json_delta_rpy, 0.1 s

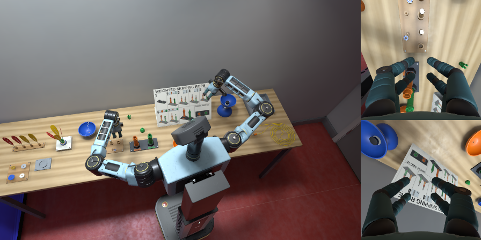R 492 -345 322, 24 10 -97, -39 92 0, 42, tips 19 -29 131, 19 29 131, -19 29 131, -19 -29 131. L 526 296 156, 6 -1 -100, 98 -21 6, 23, tips 19 20 131, 19 -20 131, -19 -20 131, -19 20 131. Base. Camera -336 275 1541, 49 -25 -84, -39 -92 4

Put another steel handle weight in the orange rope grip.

{"right": {"grip": 0.37}, "left": {"position": {"x": 3.7, "y": 7.8, "z": -13.4}, "rotation": {"roll": 0.0, "pitch": 0.5, "yaw": 0.0}, "grip": 0.20}}
